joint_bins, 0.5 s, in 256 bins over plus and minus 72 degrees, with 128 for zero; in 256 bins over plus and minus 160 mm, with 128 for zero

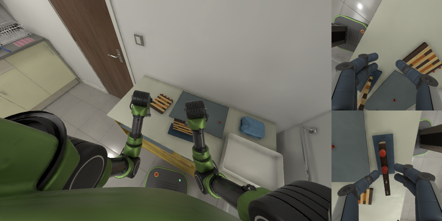R joints -30 7 130 -23 -105 -154, 444 -60 219, -3 1 -100, -99 15 3, 28, tips 0 -23 145, 12 22 147, -12 22 146. L joints -3 2 130 -11 -94 -167, 480 221 190, 0 0 -100, 97 26 0, 35, tips 0 27 145, 12 -25 146, -12 -25 147. Torso joints 713. Base. Camera 102 15 835, 53 11 -84, 21 -98 0

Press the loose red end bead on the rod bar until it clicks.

124 122 130 125 132 131 56 128 128 128 128 128 128 128 128 128 128 128 128 128 128 128 71 128 128 128 128 128 128 128 128 128 128 128 128 128
